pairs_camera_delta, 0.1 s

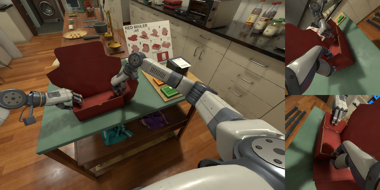R -127 -6 656, -1 74 67, -100 6 -8, 0, tips 12 40 123, 17 50 125, 7 45 63, -10 43 56, -21 41 50. L -333 56 578, 11 47 88, -79 58 -21, 16, tips 15 -35 123, 23 -65 124, 6 -67 125, -10 -42 58, -22 -41 53. Base. Camera 1287, 0 -69 -72

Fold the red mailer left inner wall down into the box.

R: position x=+1 y=+7 z=+8 rotation rx=-1.3 ry=+0.6 rz=-0.9 thumb thumb_x=+6 thumb_y=+26 thumb_z=-12 index index_x=+4 index_y=-25 index_z=-14 middle middle_x=+0 middle_y=+0 middle_z=+0 ring ring_x=+0 ring_y=+0 ring_z=+0 little little_x=+0 little_y=+0 little_z=+1 | L: position x=+0 y=-1 z=+3 rotation rx=+1.0 ry=+1.4 rz=-1.4 grip=-15 thumb thumb_x=+3 thumb_y=-24 thumb_z=-10 index index_x=-1 index_y=+12 index_z=-4 middle middle_x=-1 middle_y=+13 middle_z=-6 ring ring_x=-1 ring_y=+0 ring_z=-1 little little_x=+0 little_y=+0 little_z=+0 | base forward=+0 left=+0 turn_left=+0.0
